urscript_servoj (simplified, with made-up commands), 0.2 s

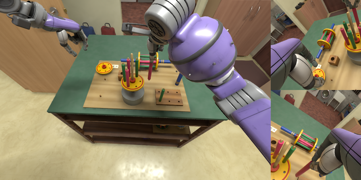R joints 82 17 -46 115 23 -115 58, 520 -40 270, 4 0 -100, 99 -9 4, 0, tips 15 38 124, 16 54 126, 6 45 63, -10 43 55. L joints 129 67 -101 102 101 -51 -9, 538 240 281, 4 -3 -100, -74 67 -5, 17, tips 15 -24 125, 15 -70 125, 7 -44 74, -10 -40 66. Torso joints 434. Base. Head 3 53. Camera 159 4 548, 60 3 -80, 5 -100 0
right: servoj([1.4277, 0.2921, -0.8106, 2.0021, 0.4093, -2.0120, 1.0072])
right: rq_move(255)
right: set_thumb([0.015, 0.038, 0.124])
right: set_index([0.016, 0.054, 0.126])
right: set_middle([0.006, 0.045, 0.063])
right: set_ring([-0.010, 0.043, 0.055])
left: servoj([2.2480, 1.1632, -1.7607, 1.7808, 1.7634, -0.8868, -0.1569])
left: rq_move(209)
left: set_thumb([0.015, -0.024, 0.125])
left: set_index([0.015, -0.070, 0.125])
left: set_middle([0.007, -0.044, 0.074])
left: set_ring([-0.010, -0.040, 0.066])
set_torso([0.434])
set_base([0.000, 0.000, 0.0000])
set_head([0.0513, 0.9317])

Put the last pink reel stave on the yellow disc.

right: servoj([1.5887, 0.2746, -0.9972, 1.9459, 0.5274, -2.0072, 1.2327])
right: set_thumb([0.016, 0.051, 0.119])
right: set_index([0.019, 0.040, 0.120])
left: servoj([2.2462, 1.1632, -1.7610, 1.7803, 1.7639, -0.8848, -0.1580])
left: set_thumb([0.015, -0.024, 0.124])
left: set_index([0.015, -0.069, 0.125])
left: set_ring([-0.010, -0.041, 0.065])
